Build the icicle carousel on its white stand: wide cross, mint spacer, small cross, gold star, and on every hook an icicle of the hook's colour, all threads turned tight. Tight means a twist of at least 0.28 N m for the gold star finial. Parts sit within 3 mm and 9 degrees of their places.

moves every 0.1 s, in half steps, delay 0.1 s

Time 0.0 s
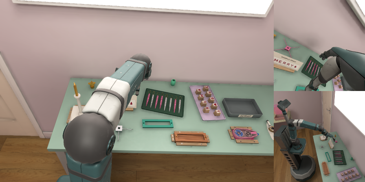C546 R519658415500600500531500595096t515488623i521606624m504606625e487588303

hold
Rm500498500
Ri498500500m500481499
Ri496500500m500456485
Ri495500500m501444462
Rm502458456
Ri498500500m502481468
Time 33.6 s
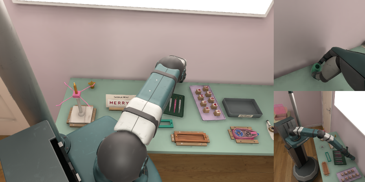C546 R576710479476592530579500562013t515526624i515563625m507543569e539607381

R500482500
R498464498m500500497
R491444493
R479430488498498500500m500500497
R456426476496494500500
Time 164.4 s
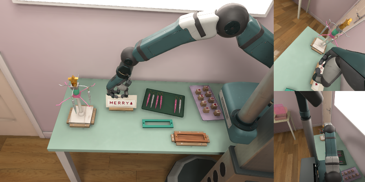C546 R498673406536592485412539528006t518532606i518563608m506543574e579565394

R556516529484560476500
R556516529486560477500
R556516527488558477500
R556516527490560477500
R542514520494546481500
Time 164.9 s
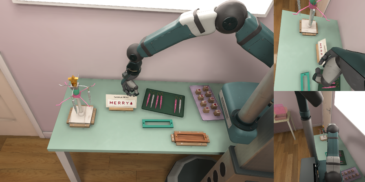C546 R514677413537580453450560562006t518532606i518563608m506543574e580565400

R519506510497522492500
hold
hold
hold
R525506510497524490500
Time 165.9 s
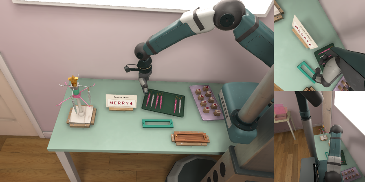C546 R530681420520571432511567573006t518532606i518563608m506543574e582567408

R558516522503558470500
R556518521505556470500
R554518521507556469500
R554518521509556467500
R554518519509554465500
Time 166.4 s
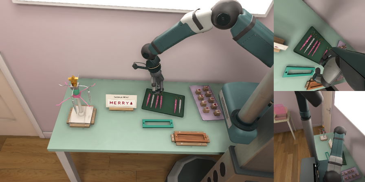C546 R545686426503571430565552555006t518532606i518563608m506543574e584570415

R554518519509552465500
R554520521511552463500
R554520521514550461500
R552522521514548459500
R552524521514548459500
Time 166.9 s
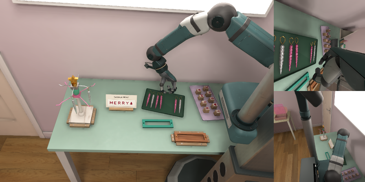C546 R560692433497579439597518519006t518532606i518563608m506543574e585578423

R552530521516546457500
R550534521516544457500
R543546518514536461500
R533556515511526471500
R517554508506514482500
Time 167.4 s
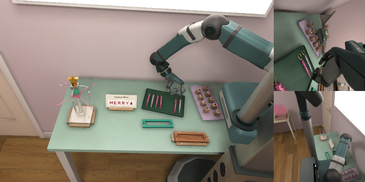C546 R573703439506586449597482482006t518532606i518563608m506543574e585594431

R506540503
R500522498
R500506498502500500500
hold
hold
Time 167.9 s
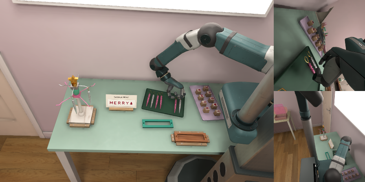C546 R574709439508586450596479480006t518532606i518563608m506543574e585600432

hold
R502512500
R506524501502502500500
R506526501
R502520500
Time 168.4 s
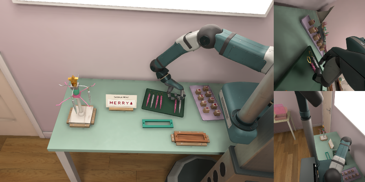C546 R574713440508587451596480479006t518532606i518563608m506543574e585602433

R500520498
R500518498
R500510500
hold
hold
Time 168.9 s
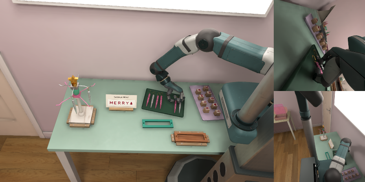C546 R574716439508587451596480479006t518532606i518563608m506543574e585606433

R500500500
hold
hold
Rt500505500i501494500
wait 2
Ri500497499
Rt500498499i500497498
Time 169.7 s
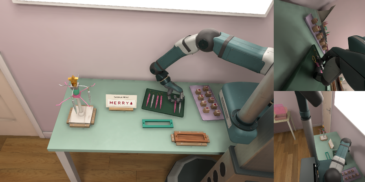C546 R574716439508587451596480479000t518536607i518558609m506543574e585606433

Rt500499499m500500497
Rt500501498i501496498
Rt500502499m500500497
Rm500500497
Rm500500497
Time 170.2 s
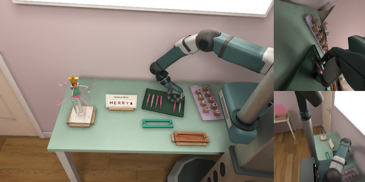C546 R574716439508587451596480479001t518534606i519557608m507543570e585606433

Rm500500497
Rt500503499
R494500501506500505500m500501498
R488498501511500511500
R484498502514498517500
R480500504518498520500
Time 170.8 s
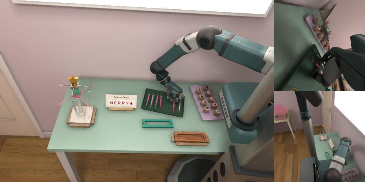C546 R572716440501590457597488478001t517535606i519557608m507544566e585600431

R482500502516500518500
R488500501513500513500
R494500501
hold
hold
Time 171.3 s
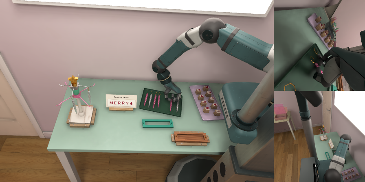C546 R568716441492594466598500478001t517534606i519557608m507544566e584594430

hold
Rt500501499i500499499
Rt501500500i500499500
Rt500498500i500502500
Rt500495502i500504500
R500500500t500496500
Rt500499500i499504500m500499503
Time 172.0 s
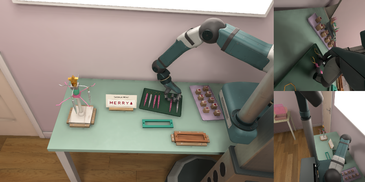C546 R568717441492594466598500478005t518531607i519559608m507544566e584594430

Rm500499505
Rm500500506
hold
hold
R500502500m500500502
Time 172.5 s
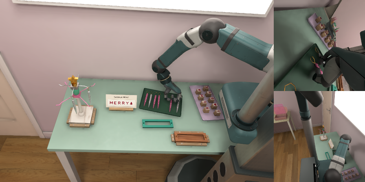C546 R568717441492594466598500478007t518531606i518562608m507544573e584594430

R498506502
R498506502
hold
hold
Rt500505500i501495500
hold
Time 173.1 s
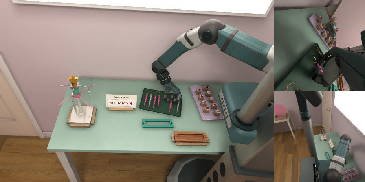C546 R568717441492594466598500478005t518532606i518561608m507544574e584595430

Ri500495500
Rt500499500i500499500
Rt500499499i500498499m500500499
Rt501501498i501497498m500500497
hold
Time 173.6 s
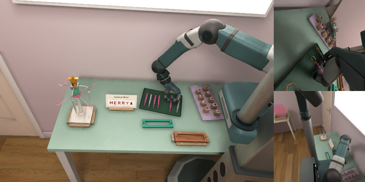C546 R568717441492594466598500478002t518534606i518557607m507544573e584595430

Rt500504499i500497499m500500497
Ri500497499m500500497
Rm500500497
Rm500500497
R500498500m500500497
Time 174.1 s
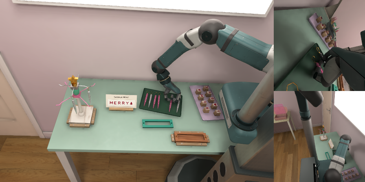C546 R568717441492594466598500478001t518535606i518557608m507544568e584595430

R500486500m500500497
R500472500
R498458500500498502500
R490446499501496506500
R476436494505490514500
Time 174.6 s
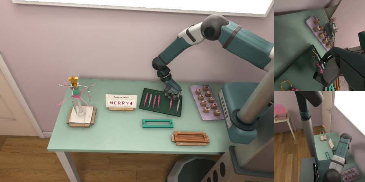C546 R567709441491594466598502479001t518535606i518557608m507544565e585587429

R461430490506482521500
R453434492508480525500
R448446495510478527500
R446454499509478529500
R442460501509480529500
